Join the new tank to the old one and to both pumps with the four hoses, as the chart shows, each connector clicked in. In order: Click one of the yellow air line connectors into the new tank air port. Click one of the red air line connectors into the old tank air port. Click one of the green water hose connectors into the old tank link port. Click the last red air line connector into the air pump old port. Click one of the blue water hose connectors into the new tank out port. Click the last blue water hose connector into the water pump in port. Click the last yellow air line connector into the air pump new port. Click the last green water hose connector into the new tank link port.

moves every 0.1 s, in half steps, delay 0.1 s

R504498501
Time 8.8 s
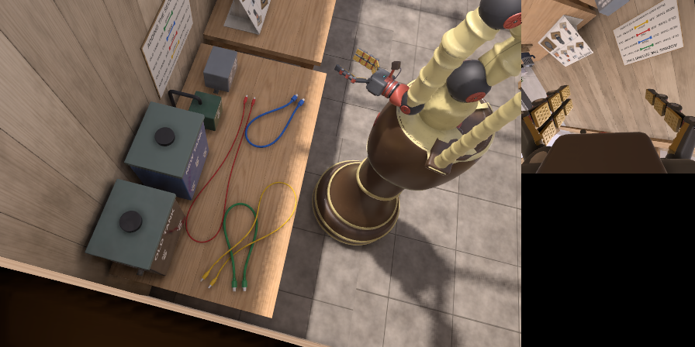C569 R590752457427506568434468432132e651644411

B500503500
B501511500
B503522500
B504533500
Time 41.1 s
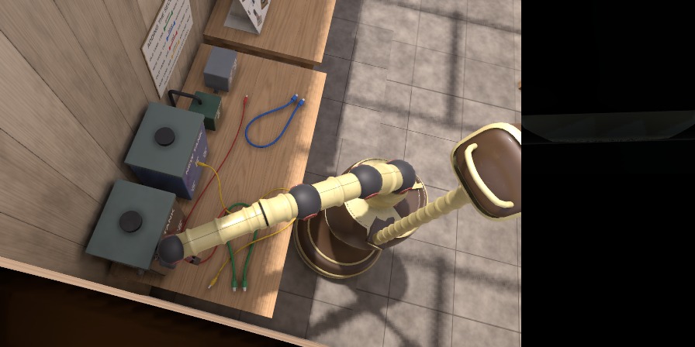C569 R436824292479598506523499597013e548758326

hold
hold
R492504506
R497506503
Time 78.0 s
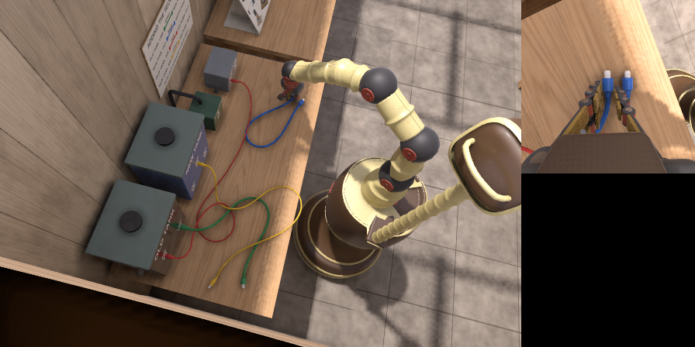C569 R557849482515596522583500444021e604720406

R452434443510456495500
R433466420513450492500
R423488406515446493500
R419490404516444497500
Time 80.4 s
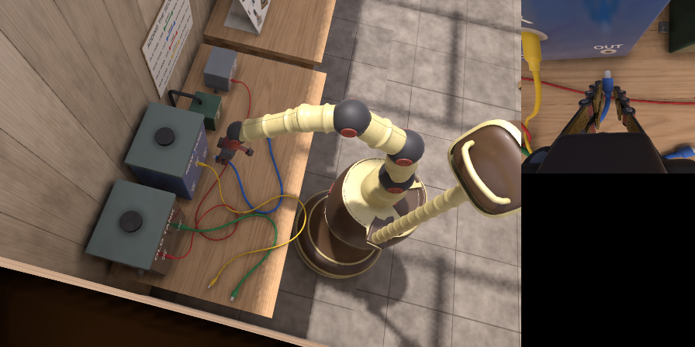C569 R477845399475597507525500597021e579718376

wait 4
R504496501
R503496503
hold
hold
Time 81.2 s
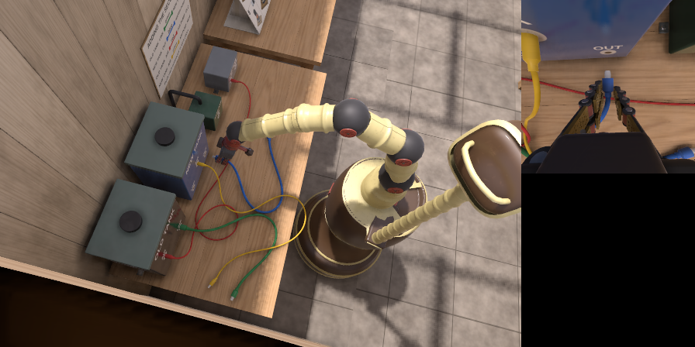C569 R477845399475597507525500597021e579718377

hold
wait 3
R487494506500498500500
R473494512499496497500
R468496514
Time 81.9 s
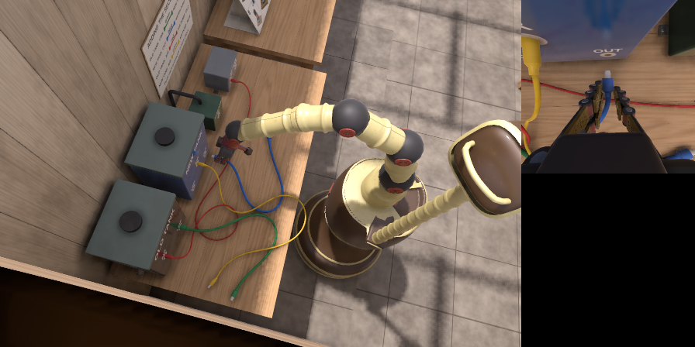C569 R475845400475597507524500597021e578719377

R470498513500498500500
R476494509
R480494508
R481492506501500504500
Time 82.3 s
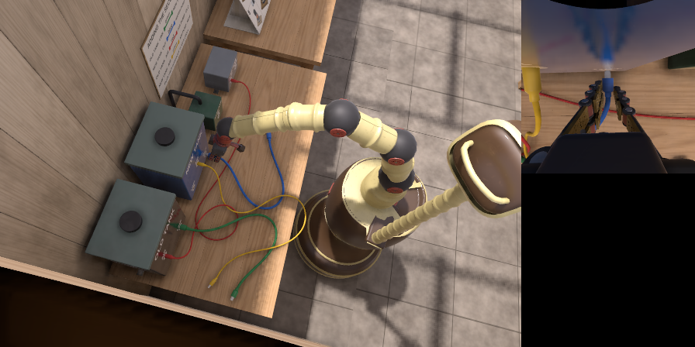C569 R469845402476597506523500597021e574722378

R477494507
R472492507500500506500
R472492507
R474492508502500507500
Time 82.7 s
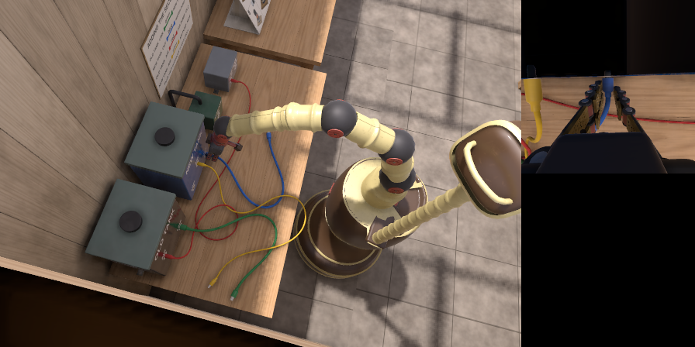C569 R466845403476597506523500597021e571724379

hold
hold
R495494502501500504500
R504496499499500502500
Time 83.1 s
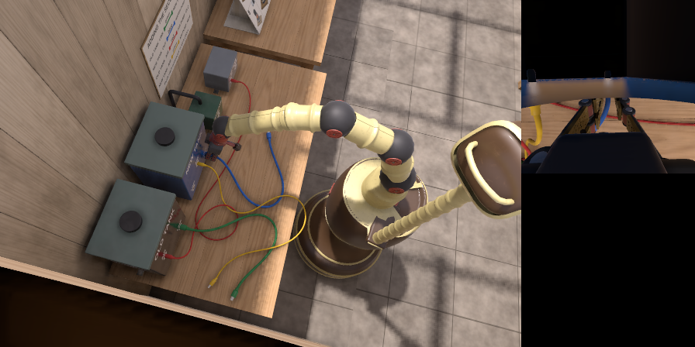C569 R466845403476597506523500597021e570725380

R509496499
hold
hold
hold
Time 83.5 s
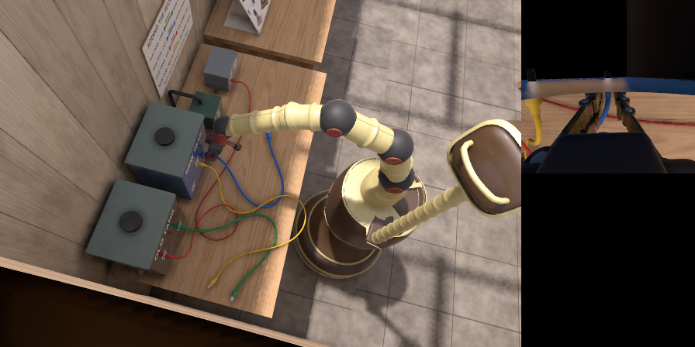C569 R466845403475597505523500597021e571724379

hold
R504494499
hold
hold
hold
R504494499500500500510
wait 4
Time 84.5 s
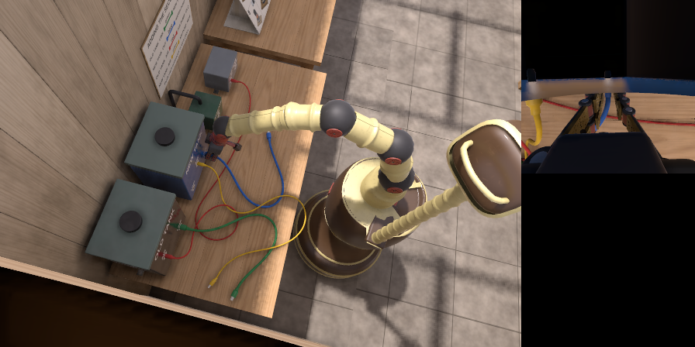C569 R466845403476597506523500597021e571724379

R504496501
hold
hold
R507490498
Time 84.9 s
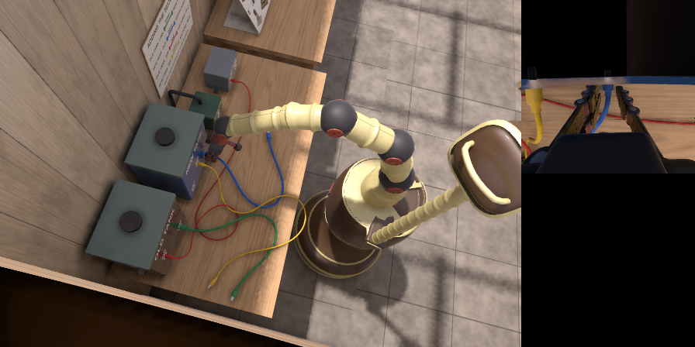C569 R466845403476597506523500597031e571724379

R523474495501500503500
R540456495502502507500
R561438496504508512500
R576436507506518515500
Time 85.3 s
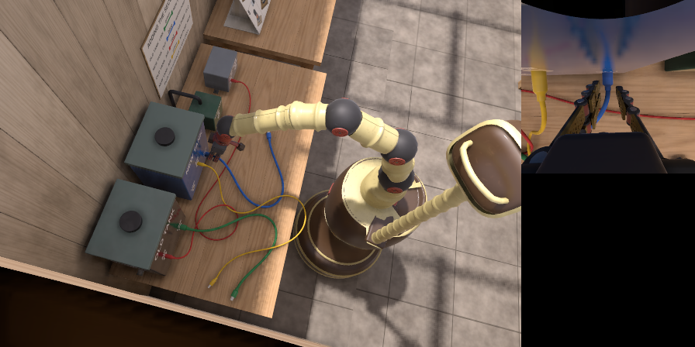C569 R470841402474596506523500597031e577720378

R584454525507532517500
R583476541507546517500
R581492547509552516500
R580494549509554511500
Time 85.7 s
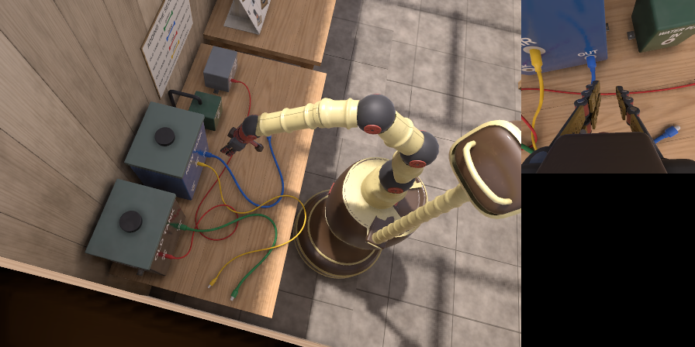C569 R486832407464592517544500590031e595709375

R584496550506556506500
R585496553504556501500
R586502551499556496500
R584506550493556491500
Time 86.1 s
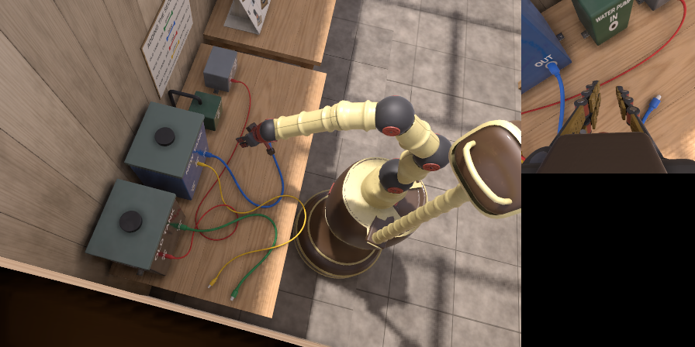C569 R503831417468589534575501567031e606707372

R582508550485556488500
R577508546481552489500
R571508539480546491500
R559506531483538494500
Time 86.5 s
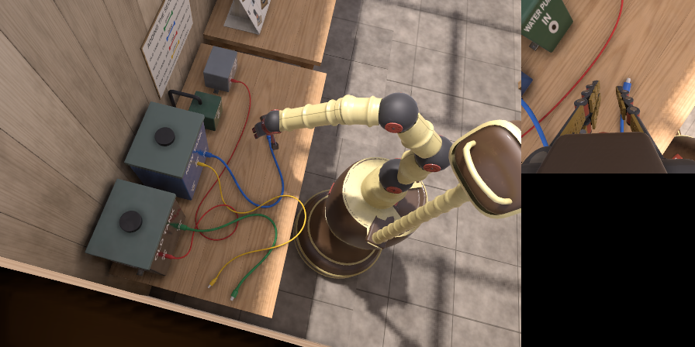C569 R520834427487593534594501534031e608707375

R543504523487528495500
R527500514492518497500
R514498509496510499500
R508498503
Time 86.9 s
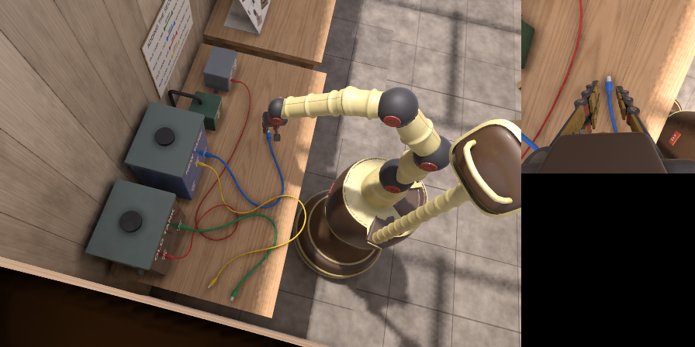C569 R529835432496596526599500513031e609706379

hold
R504498501
hold
hold
R501514496
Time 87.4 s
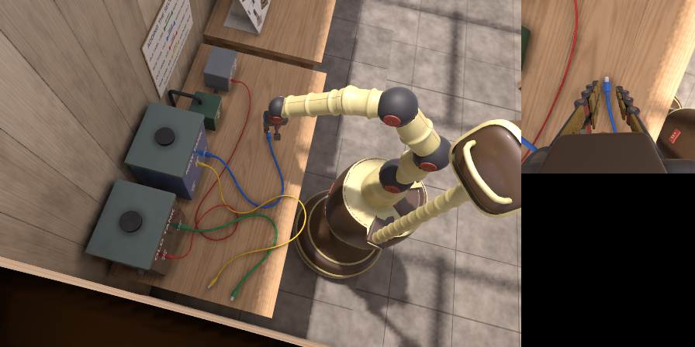C569 R530835432497597526599500511031e609706379

R501534492
R500556487
R500562487
R501560490
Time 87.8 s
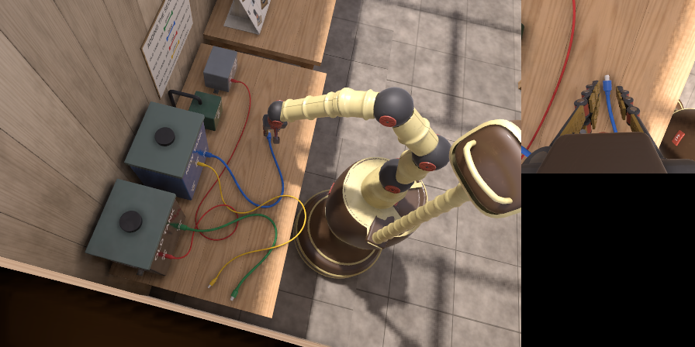C569 R529842431497597526599500511031e605709380

R501548496
R503536499
R504524501
R504512501
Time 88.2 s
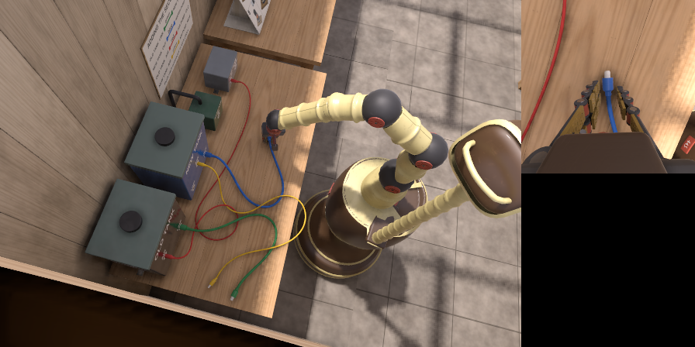C569 R529853429497597526599500511031e600713382

hold
hold
R502498501500500500470
hold
hold
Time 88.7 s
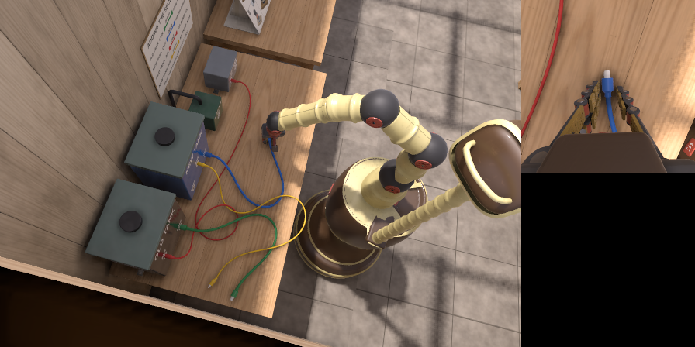C569 R529855429497597526599500511031e599714382

hold
hold
hold
hold
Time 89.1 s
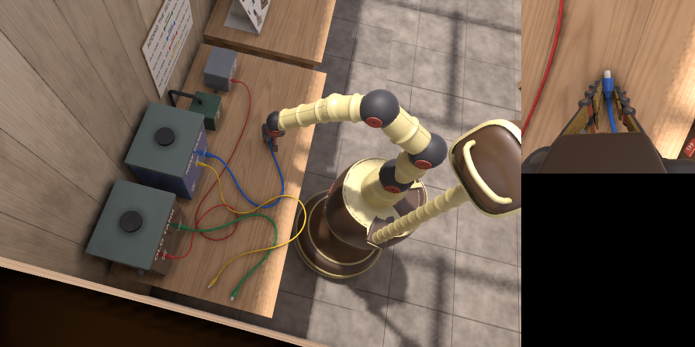C569 R529855429497597526599500511021e599714382

hold
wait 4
R503496499
hold
hold
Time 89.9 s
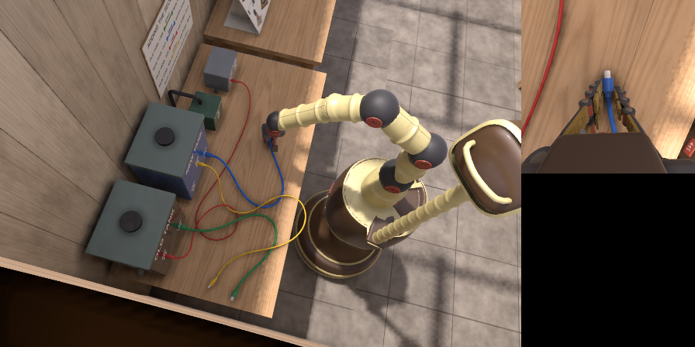C569 R529855429497597526599500511021e599714382

hold
R502476501502496501500
R499450502502492501500
R494420506504484501500
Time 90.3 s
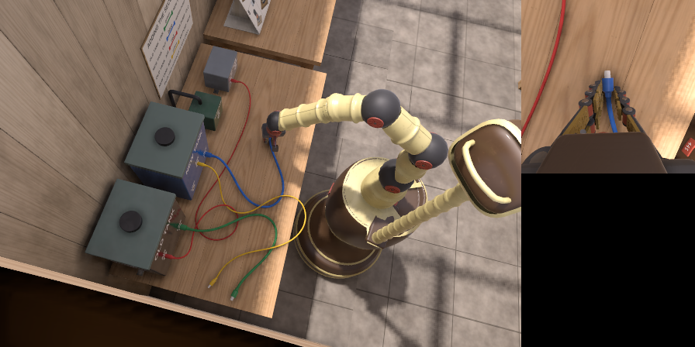C569 R529853429496596526599500513021e600714382

R486412510508474501500
R471434517518464504500
R459468526523456508500
R450486529522450510500
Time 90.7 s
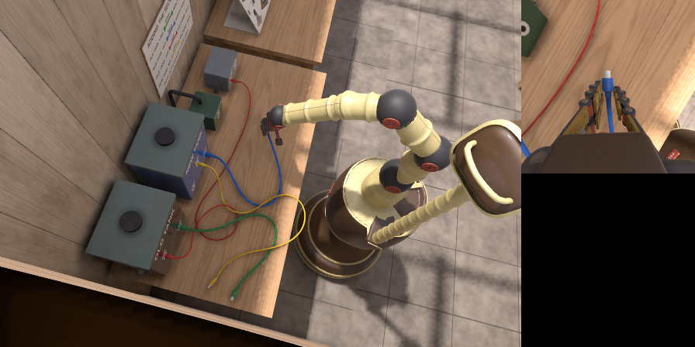C569 R525838432488594533594500533021e608707378

R447490530519446511500
R447492530511444510500
R448494529502444505500
R452498528496450499500
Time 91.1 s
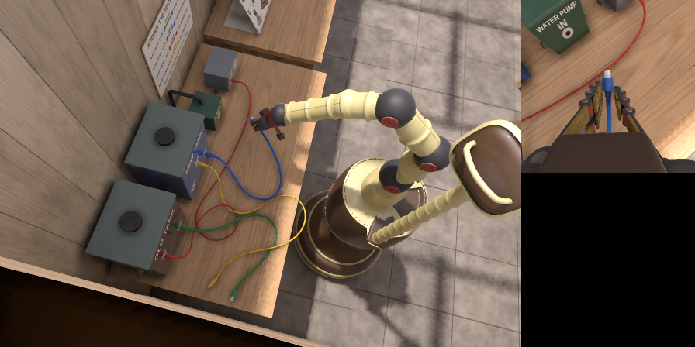C569 R513837438469589535575500566021e608708379

R459502526494456494500
R460502524493458489500
R456502523492456487500
R452510524491456484500
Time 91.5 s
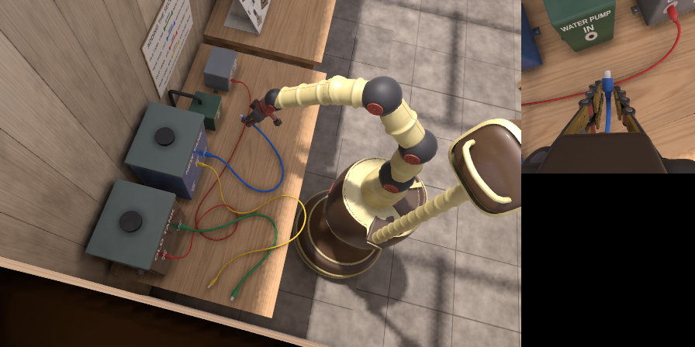C569 R504837443466592520550499587021e599707388

R446524522491462484500
R447532518494474487500
R460530512498484493500
R475516506501490498500
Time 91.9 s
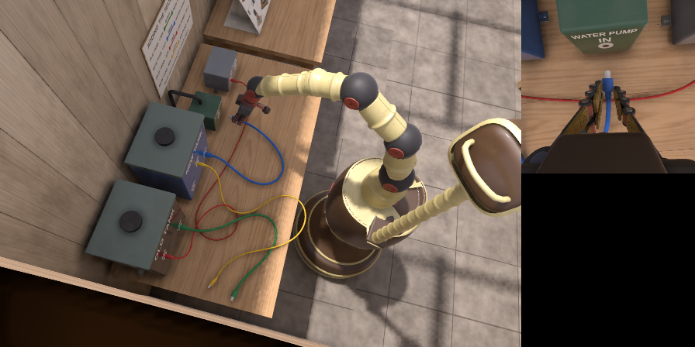C569 R493843447474596507528500596021e587715397

R489506502500494500500
R495500502500498500500
hold
hold
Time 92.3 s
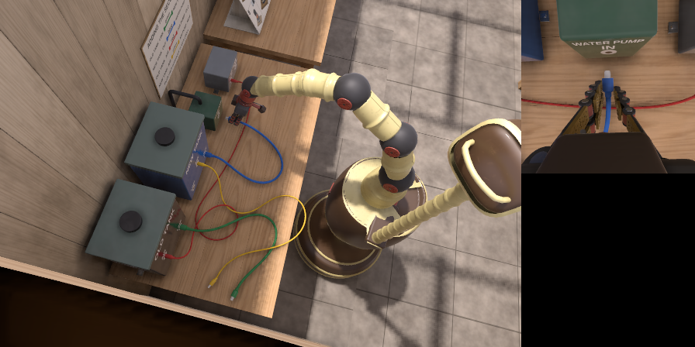C569 R490845448474596506525500597021e583719399

hold
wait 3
R487496506499500497500
R473494512499498497500
R466494514499498497500
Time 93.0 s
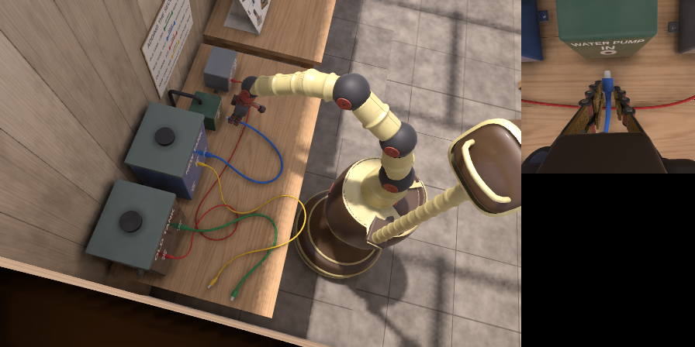C569 R489845448475597506525500597021e582720400

R471496511
R476496509
R478494507
R479494505501500503500
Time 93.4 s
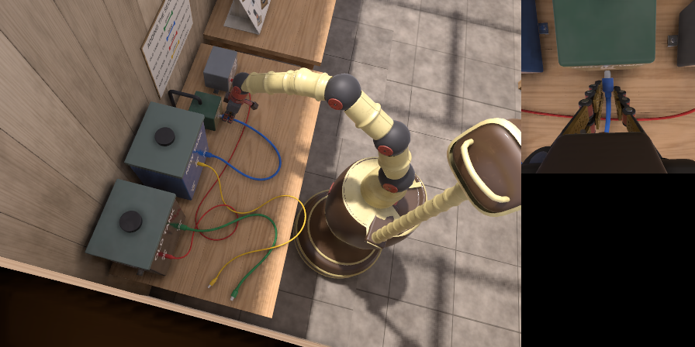C569 R482845451476597506524500597021e577724402

R477494505502500505500
R472494507
R472492507502500507500
R472492507
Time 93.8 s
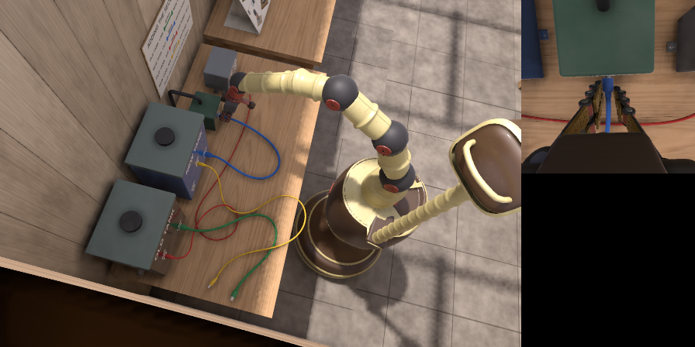C569 R479845451476597506525500597021e575726402

hold
hold
hold
R495494502501500503500
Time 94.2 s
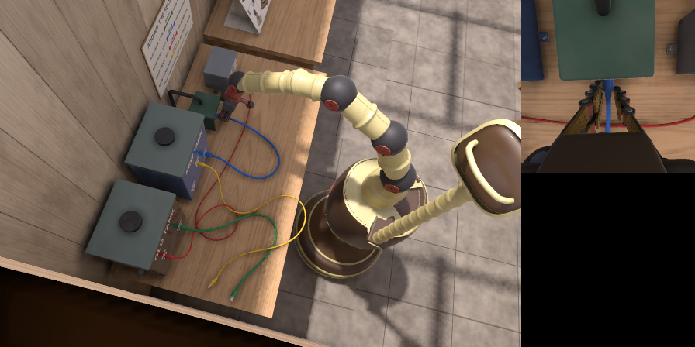C569 R478845452476597506524500597021e574727403

R507496498502500501500
hold
R508496496500500500500
hold
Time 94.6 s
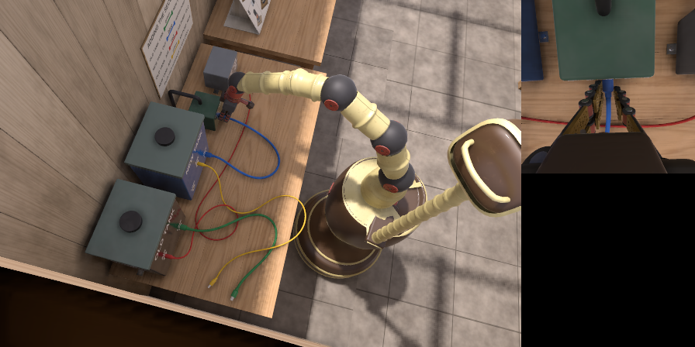C569 R479845452476597506524500597021e575726402

hold
hold
R504494499500500500500
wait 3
R504494499500500500510
hold
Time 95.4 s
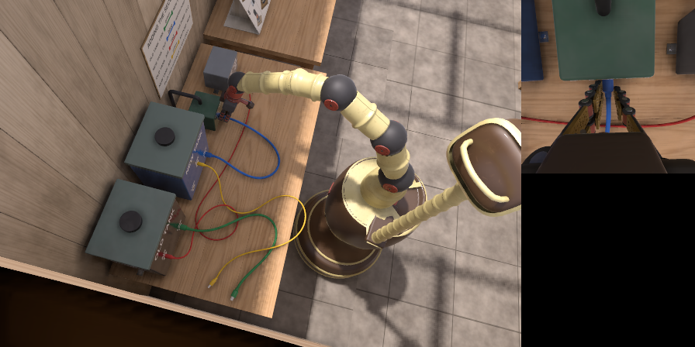C569 R479845452476597506525500597021e575726402

hold
hold
hold
hold
hold
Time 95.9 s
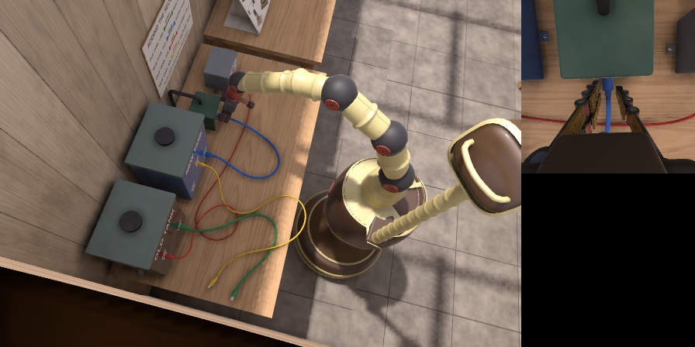C569 R479845452476597506525500597031e575725402

hold
R507490498
R521474495499500502500
R537452485500498506500
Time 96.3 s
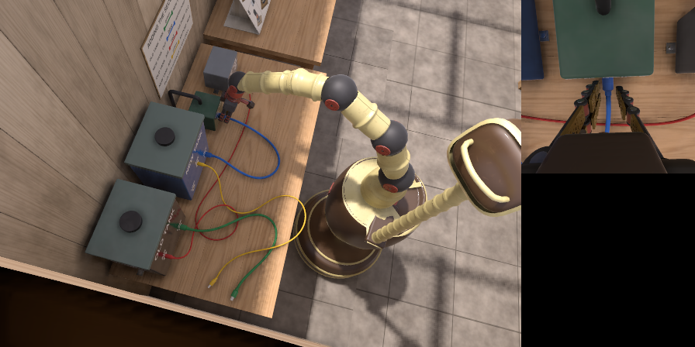C569 R479844451476597506525500597031e575725402

R550428473502496511500
R547422451504492514500
R525440416502486511500
R503466387501480509500
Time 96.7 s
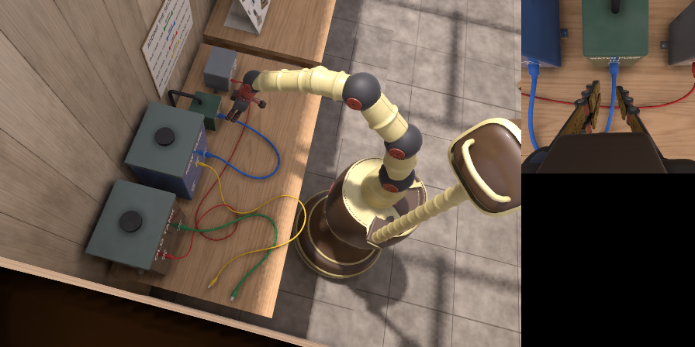C569 R488830444468594507520500598031e588713395

R489482373501478509500
R489482373499478510500
R491482374499476510500
R490480376499476510500
